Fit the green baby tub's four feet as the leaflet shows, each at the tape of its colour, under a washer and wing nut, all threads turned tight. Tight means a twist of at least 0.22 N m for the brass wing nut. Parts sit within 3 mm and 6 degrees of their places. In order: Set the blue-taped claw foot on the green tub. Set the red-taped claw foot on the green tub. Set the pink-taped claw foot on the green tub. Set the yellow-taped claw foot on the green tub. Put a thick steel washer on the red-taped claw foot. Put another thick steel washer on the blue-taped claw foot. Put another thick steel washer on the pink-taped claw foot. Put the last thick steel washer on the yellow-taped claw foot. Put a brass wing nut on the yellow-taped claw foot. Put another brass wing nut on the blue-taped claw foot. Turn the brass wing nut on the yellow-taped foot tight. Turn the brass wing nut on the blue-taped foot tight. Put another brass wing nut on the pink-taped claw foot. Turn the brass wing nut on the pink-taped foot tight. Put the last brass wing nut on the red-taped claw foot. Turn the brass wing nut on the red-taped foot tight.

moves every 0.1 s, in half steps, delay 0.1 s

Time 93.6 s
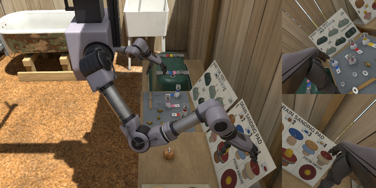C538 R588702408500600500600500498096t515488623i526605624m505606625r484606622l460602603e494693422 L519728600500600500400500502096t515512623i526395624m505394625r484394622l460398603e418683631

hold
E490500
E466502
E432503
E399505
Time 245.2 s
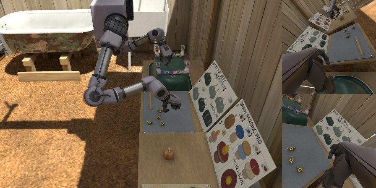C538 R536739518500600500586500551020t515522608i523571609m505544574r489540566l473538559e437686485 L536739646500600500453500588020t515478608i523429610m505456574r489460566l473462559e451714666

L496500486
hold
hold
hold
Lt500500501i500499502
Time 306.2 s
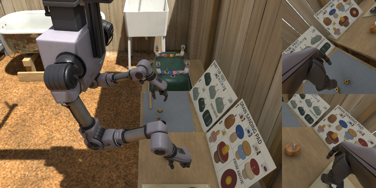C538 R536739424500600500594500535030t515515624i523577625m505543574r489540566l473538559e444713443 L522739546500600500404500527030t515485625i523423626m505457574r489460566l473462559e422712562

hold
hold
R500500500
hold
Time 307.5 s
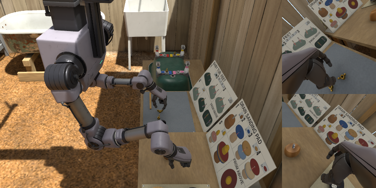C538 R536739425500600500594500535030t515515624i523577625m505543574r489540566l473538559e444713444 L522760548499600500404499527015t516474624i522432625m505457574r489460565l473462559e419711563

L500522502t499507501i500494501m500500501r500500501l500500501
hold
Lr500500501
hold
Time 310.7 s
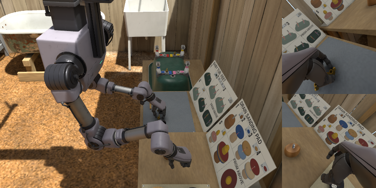C538 R536739425500600500594500535030t515515624i523577625m505543574r489540566l473538559e444713444 L522777547500600500404500527009t515470624i522436625m505457574r489460566l473462560e420711559

Lt500497500i500503500
Lt500497500i500504500
Lt500496500
Lt500501500i500500501
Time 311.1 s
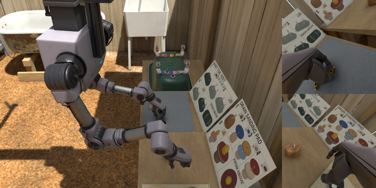C538 R536739425500600500594500535030t515515624i523577625m505543574r489540566l473538559e444713444 L522777547500600500404500527004t515467624i522440626m505457574r489460566l473462560e420711559

Lt501495499i500504499r500500499l500500499
Lt501490497i499509496m500500497r500500497l500500497
Lt502486495i499513494
Li499512495m500500497r500500497
Lt502487496i499513496m500500497r500500497l500500498
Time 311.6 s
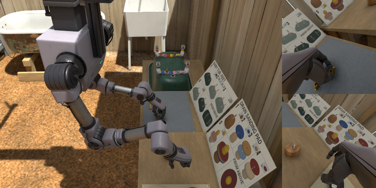C538 R536739425500600500594500535030t515515624i523577625m505543574r489540566l473538559e444713444 L522777547500600500404500527001t514465624i522441625m505457571r489460563l473462557e420711559

Lm500500497l500500498
Lm500500497r500500497l500500498
L500498500t503487496m500500497r500499497l500500498
L500484500
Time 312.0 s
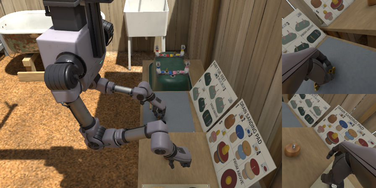C538 R536739425500600500594500535030t515515624i523577625m505543574r489540566l473538559e444713444 L522777547500600500404500527001t514465624i521441625m505457568r489460560l473462555e420711559

L500464500i499513495m500500497r500499497l500499498
L500438500
L501420506500498500500
L507418531500488500500m500499498r500499499l500499498
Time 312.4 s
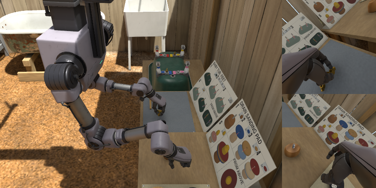C538 R536739425500600500594500535030t515515624i523577625m505543574r489540566l473538559e444713444 L522768547500600500404500527001t514465624i521441625m505457565r488459557l473461553e419711559

L512430559500478500500
L519452582500468500500
L521472592500462500500
L522484595500460500500
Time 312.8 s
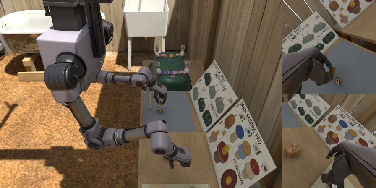C538 R536739425500600500594500535030t515515624i523577625m505543574r489540566l473538559e444713444 L525755559500600499400500510002t514465624i521441625m505456563r488458556l472461551e420709572

L522486595502460500500
L523484597502460500500
L522484594500460500500
L522484595500460500500
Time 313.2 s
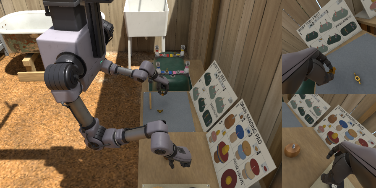C538 R536739425500600500594500535030t515515624i523577625m505543574r489540566l473538559e444713444 L529752579500600500402500481002t514465624i521441625m505456563r488458556l472460551e425701593

L522484594502460500500
L522484595502460500500t504487496r500499500l500499500
L520484596500460500500
L520482596500460500500
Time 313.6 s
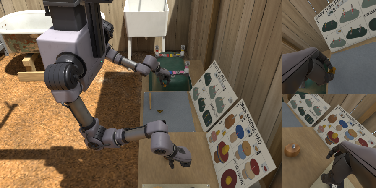C538 R536739425500600500594500535030t515515624i523577625m505543574r489540566l473538559e444713444 L534749599500600500411500454002t514465624i521441625m505456563r488457556l472460551e433690611

L522484594502460500500
L522484594502460500500
L522484594500460500500
L523482597500460500500
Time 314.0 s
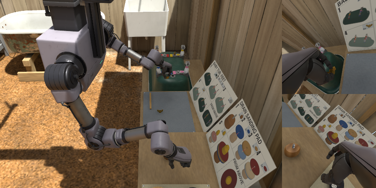C538 R536739425500600500594500535030t515515624i523577625m505543574r489540566l473538559e444713444 L538745619500600500428500431002t515465624i521441625m505456563r488457556l472460551e442677622

L522482595502460500500
L522482595502460502500
L519484592500460502500
L518484586500464500500
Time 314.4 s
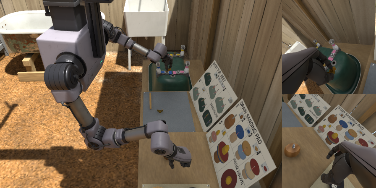C538 R536739425500600500594500535030t515515624i523577625m505543574r489540566l473538559e444713444 L543742639500600499451500413002t515465624i521441625m505456563r488457556l472460551e450670627

L516486578502468500500
L513490561502474500500
L510496537502484500500
L504498518502492500500
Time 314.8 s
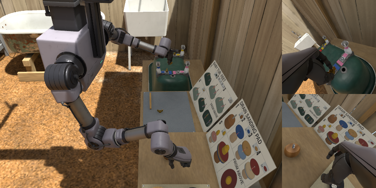C538 R536739425500600500594500535030t515515624i523577625m505543574r489540566l473538559e444713444 L547739654500600499471499404002t515465624i521441625m505456563r488457556l472460551e457672625

hold
hold
hold
B501501500
B505508500
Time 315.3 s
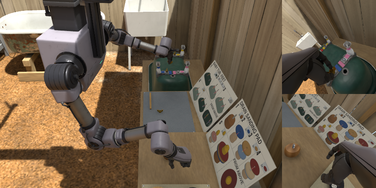C538 R536739425500600500594500535030t515515624i523577625m505543574r489540566l473538559e444713444 L547739655500600500473500404002t515465624i521441625m505456563r488457556l472460551e458674624

B513521500
B522534499
B527542499
B527542499
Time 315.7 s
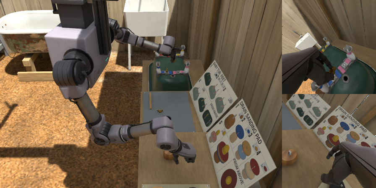C538 R544739433500600500594500535030t515515624i523577625m505543574r489540566l473538559e450713450 L555739663501600500473500404002t515465624i521441625m505456563r488457556l472460551e465674630

B523536500
B515523500
L497504497
hold
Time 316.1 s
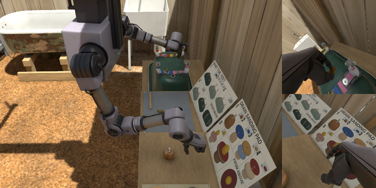C538 R556739445500600500594500535030t515515624i523577625m505543574r489540566l473538559e463713463 L567738675501600500473500404002t515465624i521441625m505456563r488457556l472460551e478674643

hold
hold
hold
hold
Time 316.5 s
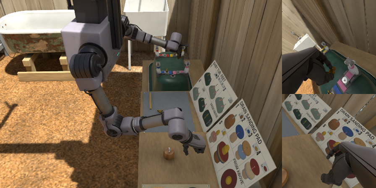C538 R555739443500600500594500535030t515515624i523577625m505543574r489540566l473538559e463713462 L566739674500600500473500404002t515465624i521441625m505456563r488457556l472460551e478674642

hold
hold
L500516500502500498500
L500536498503500497500
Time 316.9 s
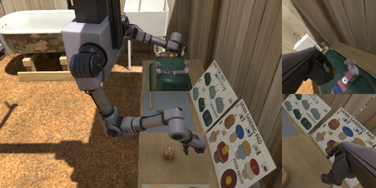C538 R555739443500600500594500535030t515515624i523577625m505543574r489540566l473538559e463713462 L566739674501600500472500404002t515465624i521441625m505456563r488457556l472460551e478674642

L497560497503500497500
L500570498
L500578500
L500574500
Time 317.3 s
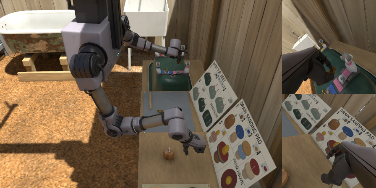C538 R555739443500600500594500535030t515515624i523577625m505543574r489540566l473538559e463713462 L566752673502600501473502404002t515465624i521441625m505456563r488457556l472460551e478685635

L500560498
L500542498
L500520500
hold
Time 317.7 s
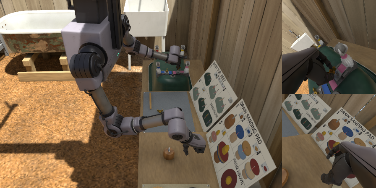C538 R555739443500600500594500535030t515515624i523577625m505543574r489540566l473538559e463713462 L566763673502600502472502404002t515465624i521441625m505456563r488457556l472460551e481693626

L500500502
hold
hold
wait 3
L498508500
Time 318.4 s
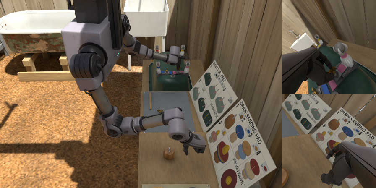C538 R555739443500600500594500535030t515515624i523577625m505543574r489540566l473538559e463713462 L566763673502600502472502404002t515465624i521441625m505456563r488457556l472460551e482693625

L498516500
L498518498t504488496i499514494m500499500
L500514498
L500508500
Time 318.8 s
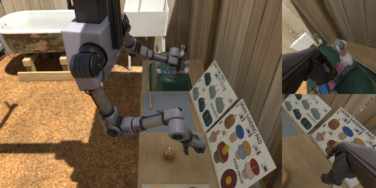C538 R555739443500600500594500535030t515515624i523577625m505543574r489540566l473538559e463713462 L566766673502600502472502404002t515465624i521442625m505455563r488457556l472460551e482694624

hold
hold
L500500500500510500500
L500500500500520500500
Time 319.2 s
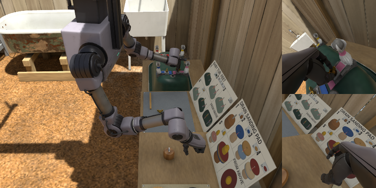C538 R555739443500600500594500535030t515515624i523577625m505543574r489540566l473538559e463713462 L566767673502600502472502404003t515466624i521442625m505455563r488457556l472460551e483695623

L500500500500530500500
L500500500500534500500
L500500500500534500500
L502500500500532500500t500487496i499513495
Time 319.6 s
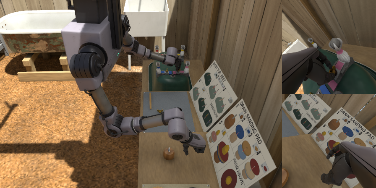C538 R555739444500600500594500535030t515515624i523577625m505543574r489540566l473538559e463713462 L566767674502600502452503412003t517466624i521442625m505455563r488457556l472460551e479693627

L500500500500528500500
L500500500500520498500
L500502500500510498500
hold
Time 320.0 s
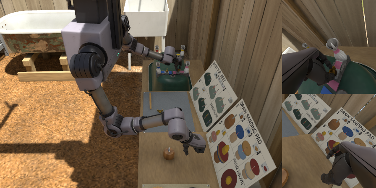C538 R555739443500600500594500535030t515515624i523577625m505543574r489540566l473538559e463713462 L566767674503600501438503422003t516466624i521442625m505455563r488457556l472460551e476690630

L500500500
hold
Lt501490497i499510496
Lt501497499i500503499
Lt500501500i500499500
hold
Lt500501500i500499500
Lt500501500
Lt500503500i500497500
Lt500508500i501494500m500501503r500501503l500501502
Lt500510500i501490500m500502507r500501505l500501504
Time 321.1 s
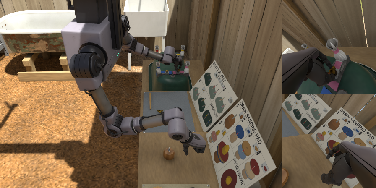C538 R555739443500600500594500535030t515515624i523577625m505543574r489540566l473538559e463713462 L566767674503600501437503422007t516468624i522439625m505455563r488457556l472460551e476690630

Lt499511500i501488500m500502507r500501505l500501504
Lt499511500i501489500m500501507r500501505l500501505
Lm500500505r500501504l500501504
Lr500502504l500501504
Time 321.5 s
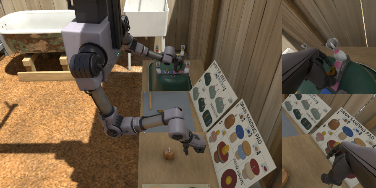C538 R555739443500600500594500535030t515515624i523577625m505543574r489540566l473538559e463713462 L566767674503600501437503422024t515480624i523426625m505457570r488458562l473461555e476690630

Lr500501503l500501502
Li500499500
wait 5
L500502500
hold
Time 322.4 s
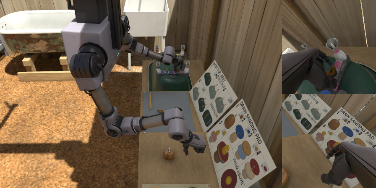C538 R555739443500600500594500535030t515515624i523577625m505543574r489540566l473538559e463713462 L566767674503600501437503422031t514485624i523422625m505457574r489460566l473462559e476690630

hold
hold
L489496486
L482494473
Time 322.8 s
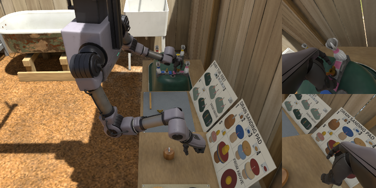C538 R555739443500600500594500535030t515515624i523577625m505543574r489540566l473538559e463713462 L566767673503600501437503422031t514485624i523422625m505457574r489460566l473462559e476690630

L488496472
L501498477
L505498476
L496500470
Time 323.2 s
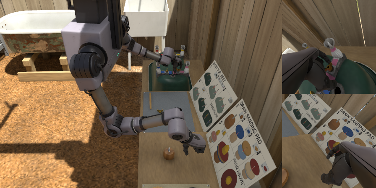C538 R555739443500600500594500535030t515515624i523577625m505543574r489540566l473538559e463713462 L564766668503600502437503422031t514485624i523422625m505457574r489460566l473462559e472690631

L479502470i500502500
L466502476i500504500
L460502496i500505500
L460502515i499506500
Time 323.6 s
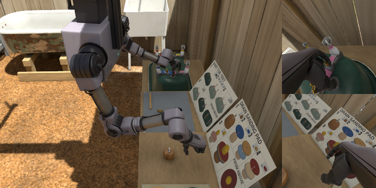C538 R555739443500600500594500535030t515515624i523577625m505543574r489540566l473538559e463713462 L560766663503600502437503422033t514485624i524419626m505457574r489460566l473462559e467689632

L474502532i499506500
L491500543i500505500
L511500543i500502500
L526502533i500499500
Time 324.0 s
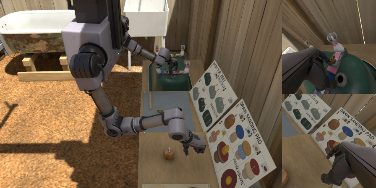C538 R555739443500600500594500535030t515515624i523577625m505543574r489540566l473538559e463713462 L556766669504600501437503422028t514485624i523428625m505457574r489460566l473462559e464685636

L536502515i500496500
L540502496i501493500
L536502476i501489501
L528500457i501489501
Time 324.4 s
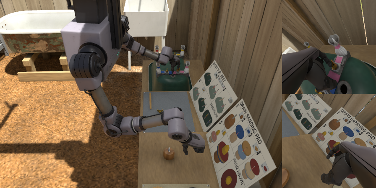C538 R555739444500600500594500535030t515515624i523577625m505543574r489540566l473538559e463713463 L562766672503600502438503422029t514485624i523426625m505457574r489460566l473462559e470688633

L504500452
L481502461
L465502481i500503500
L460502496i499505500
